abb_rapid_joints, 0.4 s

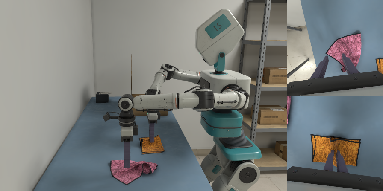R joints 104 -8 -113 71 -68 72 71, 450 93 34, 0 0 -100, 3 -100 0, 11. L joints 105 46 -112 57 -75 86 9, 571 429 83, 0 0 -100, 2 -100 0, 55. Torso joints 304. Base. Camera 527 1413 611, -2 -97 -24, -100 2 0
T_ROB_R: MoveAbsJ [104.4,-8.4,-112.6,70.9,-67.6,72.2,71.4], vmax, fine, tool0;
T_ROB_R: g_MoveTo 11.3;
T_ROB_L: MoveAbsJ [104.6,46.1,-112.4,56.7,-75.1,86.0,9.3], vmax, fine, tool0;
T_ROB_L: g_MoveTo 55.2;
Set_torso [303.6];
Set_base [0.0,0.0,0.0];

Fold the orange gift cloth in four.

T_ROB_R: MoveAbsJ [107.0,-7.9,-110.4,70.8,-66.0,75.0,70.9], vmax, fine, tool0;
T_ROB_R: g_MoveTo 7.0;
